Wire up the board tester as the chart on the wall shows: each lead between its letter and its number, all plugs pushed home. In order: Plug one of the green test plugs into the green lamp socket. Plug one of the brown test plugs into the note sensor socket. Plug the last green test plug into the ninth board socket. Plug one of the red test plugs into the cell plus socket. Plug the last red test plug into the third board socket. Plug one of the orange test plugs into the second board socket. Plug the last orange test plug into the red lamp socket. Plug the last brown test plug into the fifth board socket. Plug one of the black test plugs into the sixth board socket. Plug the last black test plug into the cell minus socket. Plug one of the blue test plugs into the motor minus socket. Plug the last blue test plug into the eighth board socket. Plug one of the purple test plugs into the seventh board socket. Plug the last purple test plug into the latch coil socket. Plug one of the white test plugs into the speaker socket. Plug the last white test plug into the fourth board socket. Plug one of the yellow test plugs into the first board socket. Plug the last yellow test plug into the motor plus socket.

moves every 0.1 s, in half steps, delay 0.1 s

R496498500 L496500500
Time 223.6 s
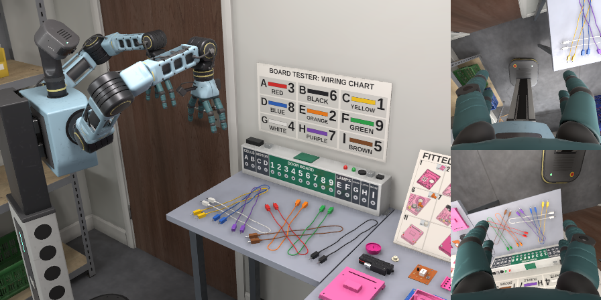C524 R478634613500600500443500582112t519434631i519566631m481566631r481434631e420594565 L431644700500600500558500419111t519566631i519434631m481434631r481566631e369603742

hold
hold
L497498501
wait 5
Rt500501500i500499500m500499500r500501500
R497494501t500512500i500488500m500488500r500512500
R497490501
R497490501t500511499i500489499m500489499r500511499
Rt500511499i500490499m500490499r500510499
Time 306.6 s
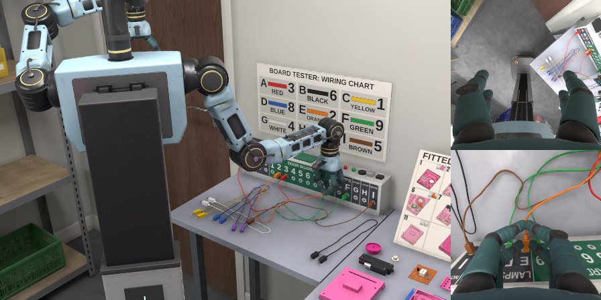C524 R576712638499600500426499567000t519495631i519505631m481511630r481490630e507659604 L423600676500600500599500512111t519566631i519434631m481434631r481566631e355559642

R508538501
R501526503
R500512500501500498500
R498504499
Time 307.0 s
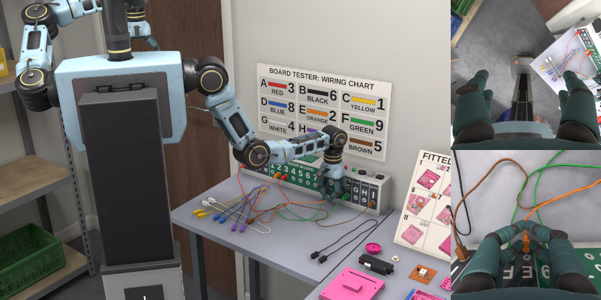C524 R578718638499600500424499565000t519495631i519505631m481511630r481490630e510658604 L422600676500600500599500512111t519566631i519434631m481434631r481566631e355559642

hold
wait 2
R499496502501500498500
R500496504
R503496508
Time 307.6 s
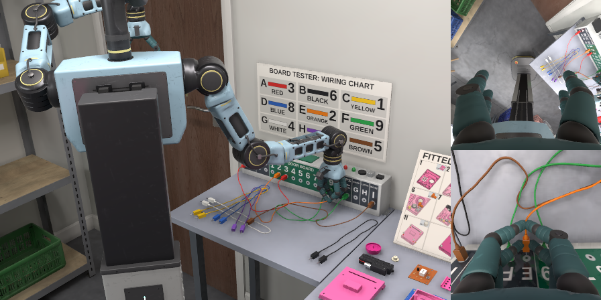C524 R578718638500600500424500565000t519495631i519505631m481511630r481490630e510658604 L422600676500600500599500512111t519566631i519434631m481434631r481566631e355559642

R506496507
R508498507
R508500507
R509500510
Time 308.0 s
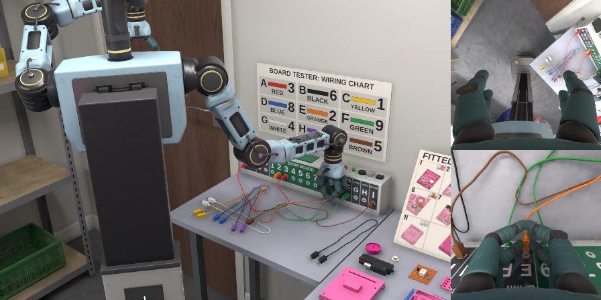C524 R579718640500600500424500565000t519495631i519505631m481511630r481490630e511657605 L422600676500600500599500512111t519566631i519434631m481434631r481566631e355559642

R508500512
R511500515
R515500516
R514500518
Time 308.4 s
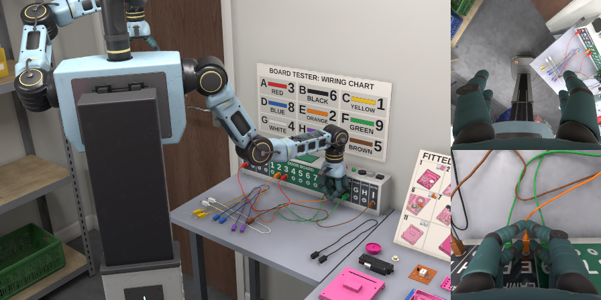C524 R580718641500600500424500565000t519495631i519505631m481511630r481490630e513656607 L422600676500600500599500512111t519566631i519434631m481434631r481566631e355559642

R516500519
hold
hold
R510498512
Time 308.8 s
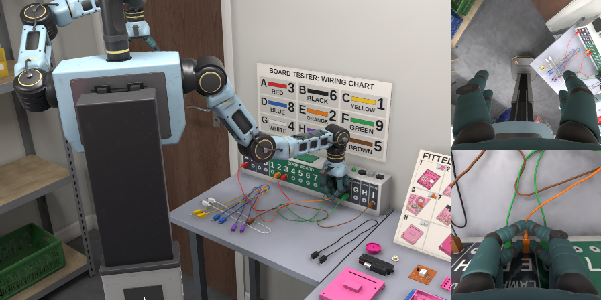C524 R582719642499600499424500565000t519495631i519505631m481511630r481490630e515655609 L422600675500600500599500512111t519566631i519434631m481434631r481566631e355559642

hold
hold
R512498513503500497500e511496493
Re529488462
Re551476434
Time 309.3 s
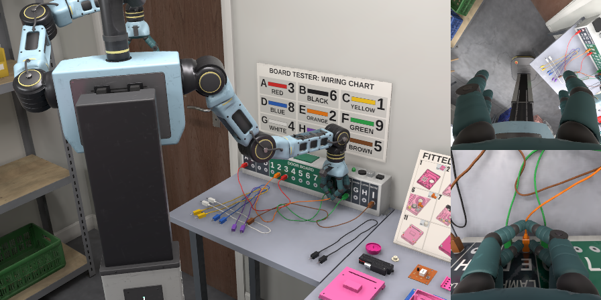C524 R582719642500600499424500565000t519495631i519505631m481511630r481490630e515654608 L422600675500600500599500512111t519566631i519434631m481434631r481566631e355559642

Re568462423
R511498515e577448427
Re579434438
Re582420452
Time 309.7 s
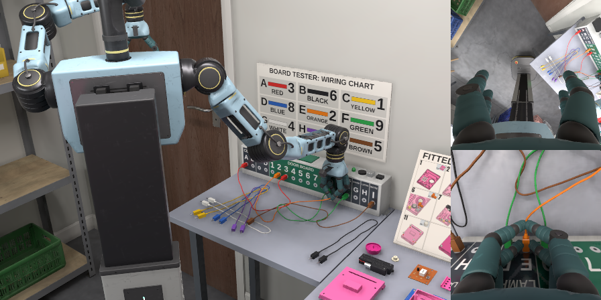C524 R582719642501600499424501565000t519495631i519505631m481511630r481490630e524650596 L421600675500600500599500512111t519566631i519434631m481434631r481566631e355559642

Re580410470
Re578404487
R508498514t499525483i500463470m500464475r500536474e561416497
R505498508t499511492i500480486m500478488r500522488e537446499
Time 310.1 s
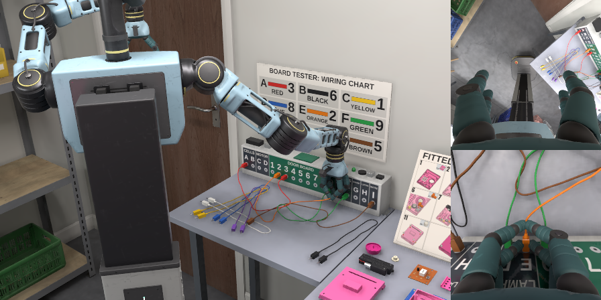C524 R582719642501600499424501565000t519495631i519505631m481511630r481490630e537636588 L421600675500600500599500512111t519566631i519434631m481434631r481566631e355559642

R502498505t500495499i500503498m500498499r500502499
R500498504t500489501i500512500m500506501r500494501
R497498501t500488502i500513501m500506501r500494501
R493498495i500511501m500506501r500495501
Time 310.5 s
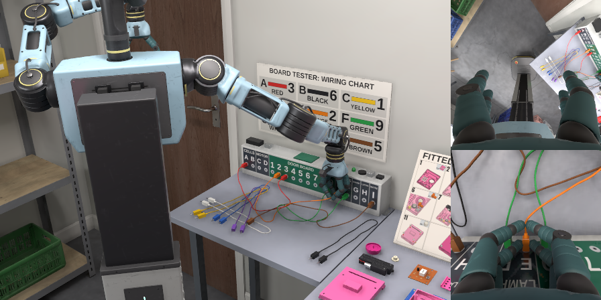C524 R582719643501600500424501565003t519490630i519509630m481513630r481487631e541629587 L422600676500600500599500512111t519566631i519434631m481434631r481566631e355559642

R491494490t500497500i500504500m500504501r500497500
R491488490m500505501
R490474492t500501500i500499500r500499500
R492460493500502500500i500499500
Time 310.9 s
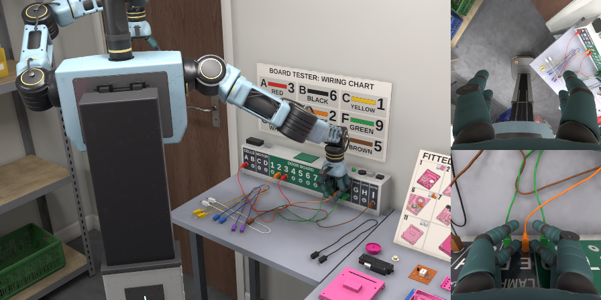C524 R581718642501600500424500565019t519482631i519518631m481516631r481483631e541628586 L422600676500600500599500512111t519566631i519434631m481434631r481566631e355559642

R485458494500512500500m500501500r500501500
R472466494499526502500m500499500
R453480493499546502500
R433490490499566502500
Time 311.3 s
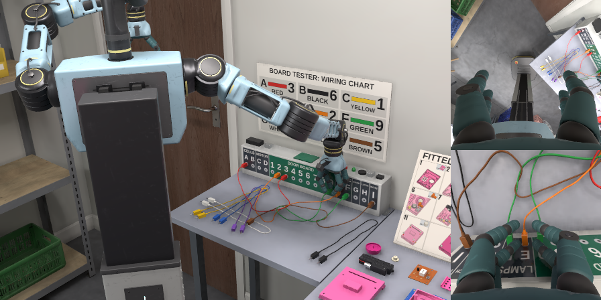C524 R579712641501600500428500570018t519483631i519517631m481518631r481483631e542626581 L422600676500600500599500512111t519566631i519434631m481434631r481566631e355559642

R421496489500582500500m500499500
R414498489500590500500
R414498491502594501500
R416500492502596501500
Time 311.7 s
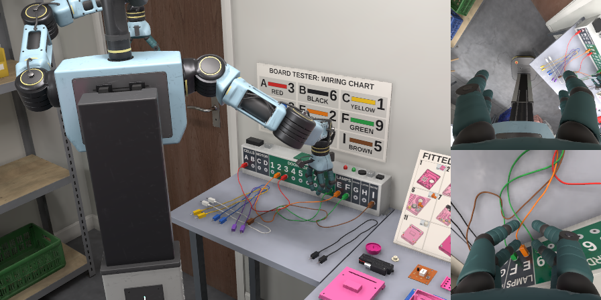C524 R567711640501600500465501594018t519483631i519517631m481517631r481483631e538629574 L422600676500600500599500512111t519566631i519434631m481434631r481566631e355559642

R417500492501596503500
R419498493499596502500
R420498491499594502500
R423498488500594500500e449538476
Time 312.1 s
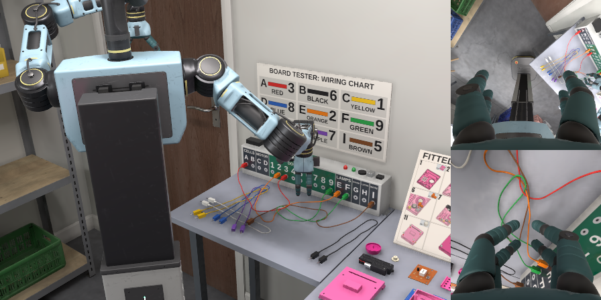C524 R553711639501600500521500598018t519483631i519517631m481517631r481483631e530635568 L422600676500600500599500512111t519566631i519434631m481434631r481566631e355559642

R426500487502594501500e444538479
R428500486500596500500
R428500486500596500500
R429498484500596500500
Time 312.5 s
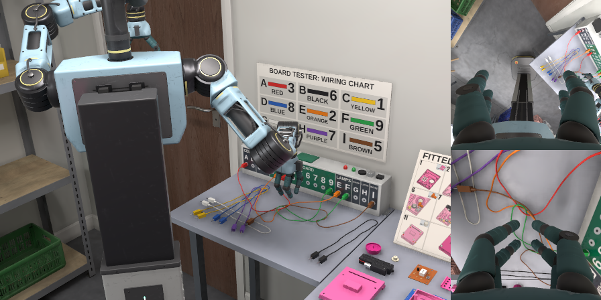C524 R540711637500600499570500572018t519483631i519517631m481517631r481483631e521642564 L422600676500600500599500512111t519566631i519434631m481434631r481566631e355559642

R431500480500596500500
R431500478502596501500e423528484
R432500476500594500500e423522484
R433498474500594500500e416518483
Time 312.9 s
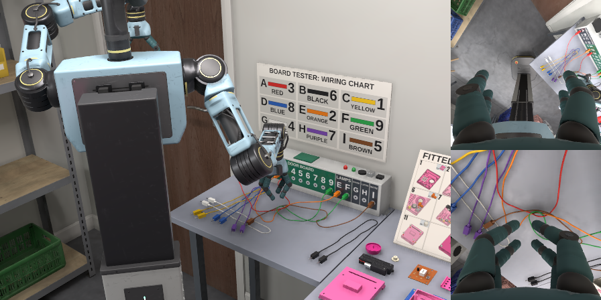C524 R528711634500600500597500522018t519483631i519517631m481517631r481483631e507648561 L422600676500600500599500512111t519566631i519434631m481434631r481566631e355559642

R433498473500594500500e404516487
R434500471500594500500
R437502470500588500500
R444504472500578500500e411498492
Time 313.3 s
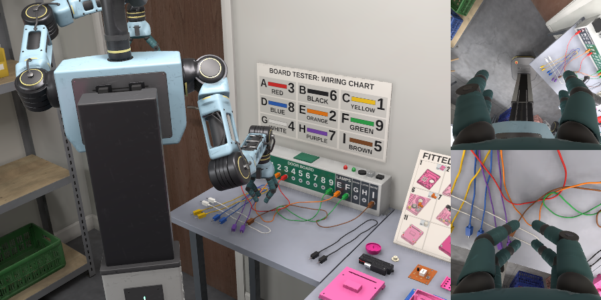C524 R517711630500600500594500467017t519483631i519517631m481517631r481483631e491651558 L422600676500600500599500512111t519566631i519434631m481434631r481566631e355559642

R457506477500558500500e444492489
R471508485500538500500e478492490
R486508491499520502500e499494491
R495504496
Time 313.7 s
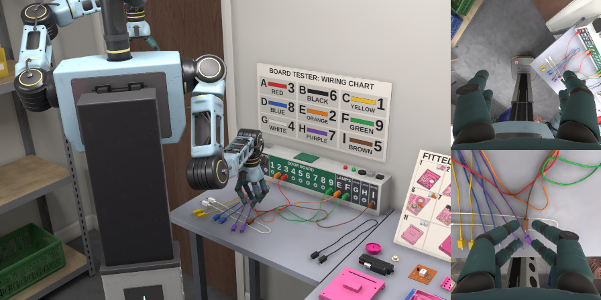C524 R509712626500600500575500434017t519483631i519517631m481517631r481483631e479650556 L422600676500600500599500512111t519566631i519434631m481434631r481566631e355559642

R499500497
hold
hold
R500506500
R504518501501498498500
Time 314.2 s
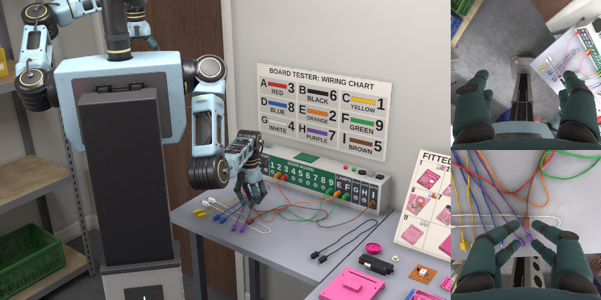C524 R508712626499600500572501431017t519483631i519517631m481517631r481483631e480649556 L422600676500600500599500512111t519566631i519434631m481434631r481566631e355559642

R509536505
R514550509
R512560509501500498500
R511562506
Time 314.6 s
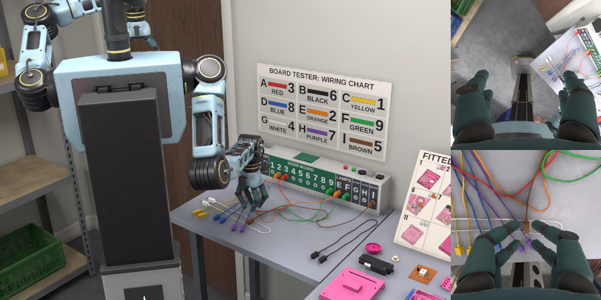C524 R510718627500600500573500431017t519483631i519517631m481517631r481483631e480651557 L422600676500600500599500512111t519566631i519434631m481434631r481566631e355559642

R504554501
R500542500
R499524497
R499512497
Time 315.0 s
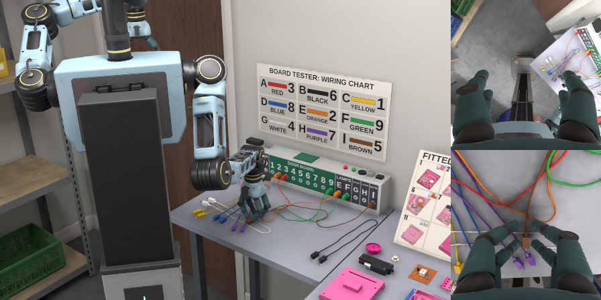C524 R511727628500600500573500431017t519483631i519517631m481517631r481483631e481653560 L422600676500600500599500512111t519566631i519434631m481434631r481566631e355559642

hold
hold
hold
Rt500506500i500495500m500495500r500505500
R499500497
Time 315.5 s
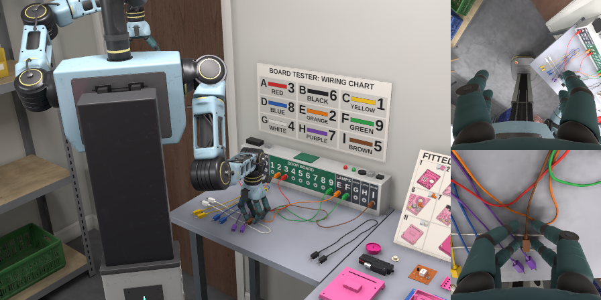C524 R511729628500600500573500431017t519483631i519517631m481517631r481483631e481653561 L422600676500600500599500512111t519566631i519434631m481434631r481566631e355559642

Rt500506500i500495500m500495500
R499500497t500506500i500494500m500495500r500506500
Rt500506500i500494500m500495500r500506500
R501500498t500506500i500494500m500499500r500504500
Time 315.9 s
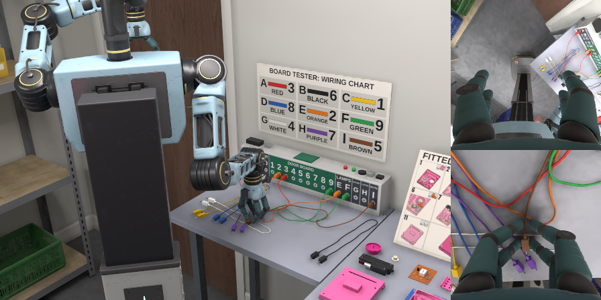C524 R511729628500600500572500431006t519490632i519513631m481512631r481485632e481653561 L422600676500600500599500512111t519566631i519434631m481434631r481566631e355559642

Rt500506500i500494500r500502499
Rt500506499i500493499m500500499
Ri500492499
Rt500504498i500491498
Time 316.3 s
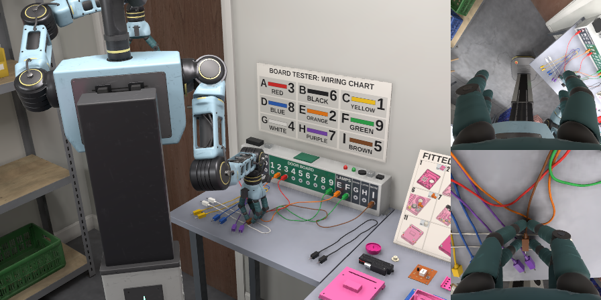C524 R511728628500600500573500431000t519494633i519509633m481512632r481486632e481653561 L422600676500600500599500512111t519566631i519434631m481434631r481566631e355559642

Rt500514493i500481490m500482492r500518492
Rt500525485i500467477m500467481r500533481
Rt500533476i500458463m500458468r500542468
Rt500532477i500458464r500541469
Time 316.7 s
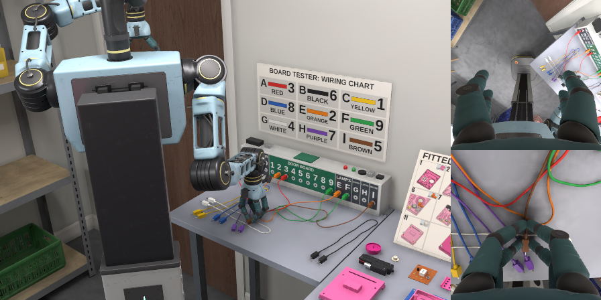C524 R511729628501600500572500431000t519495632i519507632m481511631r481488631e481653561 L422600676500600500599500512111t519566631i519434631m481434631r481566631e355559642

hold
Ri500459465m500460469
hold
Rt499530478
R499494497
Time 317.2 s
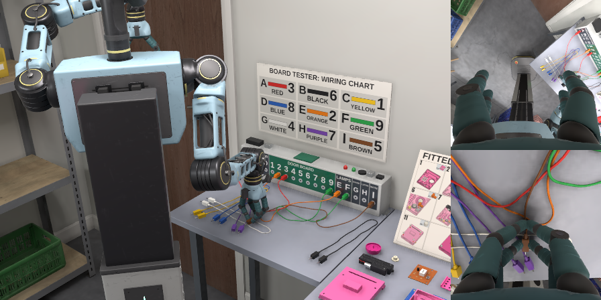C524 R511729628500600500573500431000t519496632i519506632m481510631r481489631e481653561 L422600676500600500599500512111t519566631i519434631m481434631r481566631e355559642

R499482497
R499458497500498500500e507492488
R500432500500496500500
R502414505500488500500
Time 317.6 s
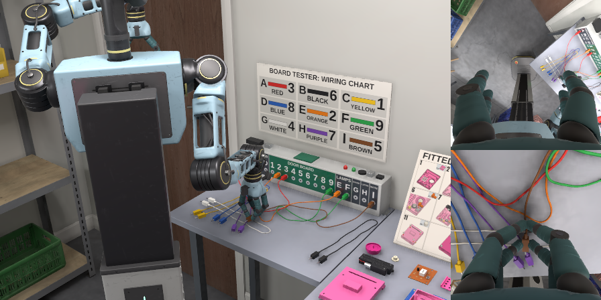C524 R511725628500600500573500432000t519497631i519506632m481510631r481489631e481652560 L422600676500600500599500512111t519566631i519434631m481434631r481566631e355559642

R508412514500476500500t500529479
R514430525500454500500
R521452536500434500500
R524476543500420500500e596502524
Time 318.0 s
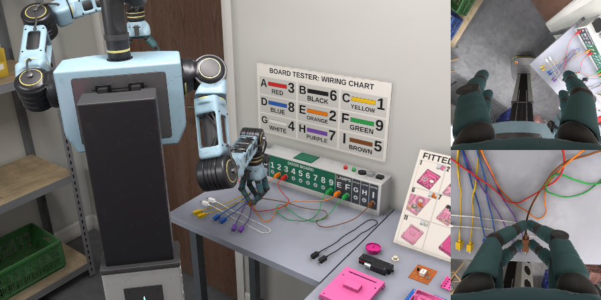C524 R513711631501600501584500445000t519497631i519506632m481510631r481489631e485651558 L422600676500600500599500512111t519566631i519434631m481434631r481566631e355559642

R528490545500412500500
R528496545500408500500
R527498542500408500500
R525498542500408500500
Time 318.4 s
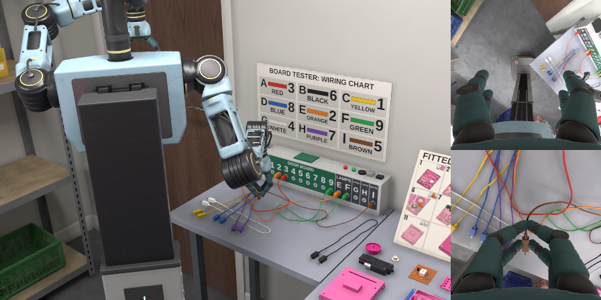C524 R517709639501600500600499494000t519497631i519506632m481510631r481489631e502651562 L422600676500600500599500512111t519566631i519434631m481434631r481566631e355560642

R526498540500408500500
R527498536500406500500
R528498534501406503500
R530498533501408503500
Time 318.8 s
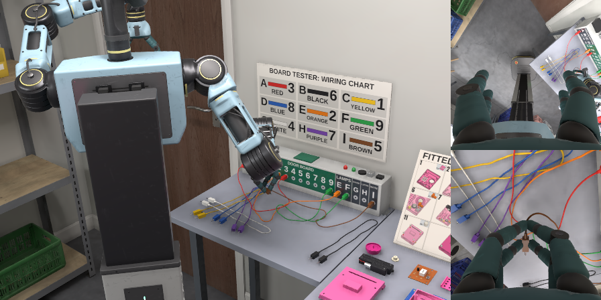C524 R522709646501600500588499548000t519497631i519506632m481510631r481489631e516648569 L422600676500600500599500512111t519566631i519434631m481434631r481566631e355560642

R531496531502408501500
R532496529500408500500
R532496529500406500500
R536498529500408500500
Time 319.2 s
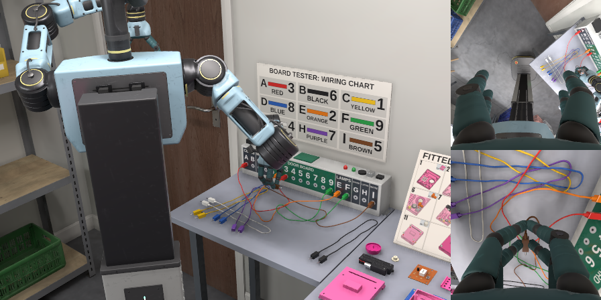C524 R528709651500600500549500587000t519497631i519506632m481510631r481489631e527643575 L422600676500600500599500512111t519566631i519434631m481434631r481566631e355559642

R539498528502408501500
R541498526502408501500
R542498524502406501500
R544498525501406498500
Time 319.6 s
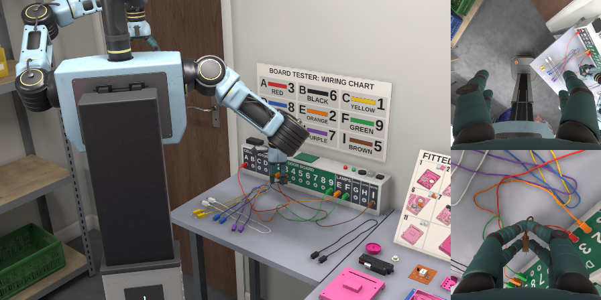C524 R535709657499600500496500600000t519497631i519506632m481510631r481489631e535636581 L422600676500600500599500512111t519566631i519434631m481434631r481566631e355559642

R544498525501408498500
R544498525501412498500
R543500523500418500500
R536510518500432500500
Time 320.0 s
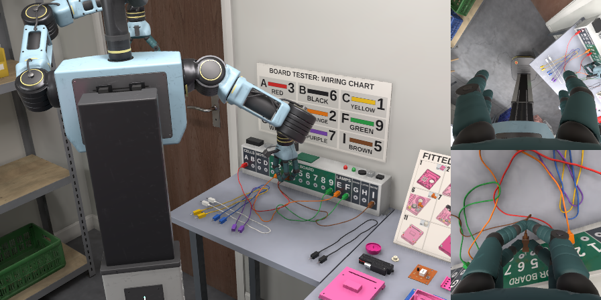C524 R542709661499600500445500584000t519497631i519506632m481510631r481489631e541630588 L422600676500600500599500512111t519566631i519434631m481434631r481566631e355559642

R525522512500450500500
R514536508503472499500
R507542505
R501538503
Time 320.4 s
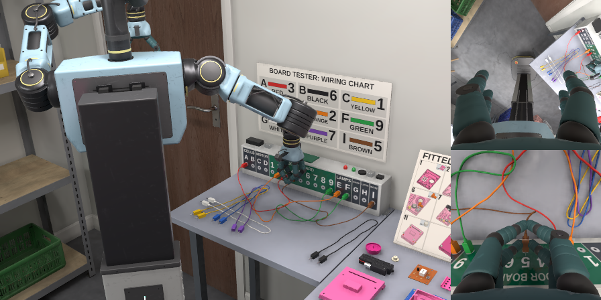C524 R547714664499600500424500565000t519497631i519506632m481510631r481489631e543628593 L422600676500600500599500512111t519566631i519434631m481434631r481566631e355559642

R500526500500498500500
hold
R499504497500500500500
hold
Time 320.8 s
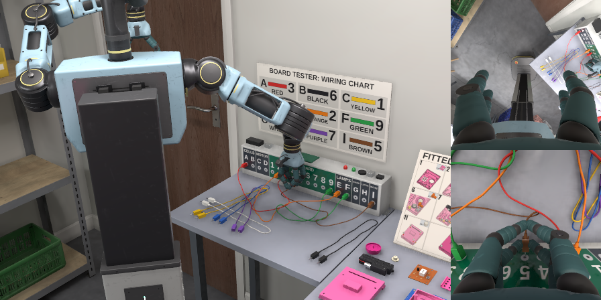C524 R547718664499600500423500564000t519497631i519506632m481510631r481489631e541631595 L422600676500600500599500512111t519566631i519434631m481434631r481566631e355559642

hold
hold
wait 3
R501498498501498498500
R504498501
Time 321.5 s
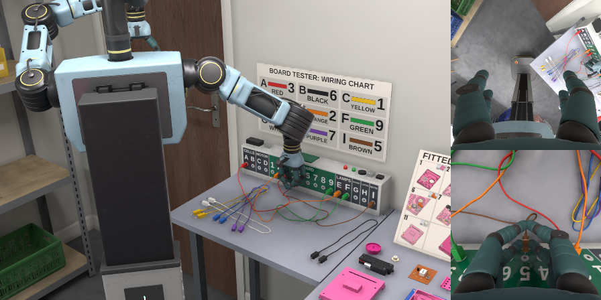C524 R547719664499600500424500565000t519497631i519506632m481510631r481489631e541631595 L422600676500600500599500512111t519566631i519434631m481434631r481566631e355559642

R507498503
R506496507
R508496507
R507496509
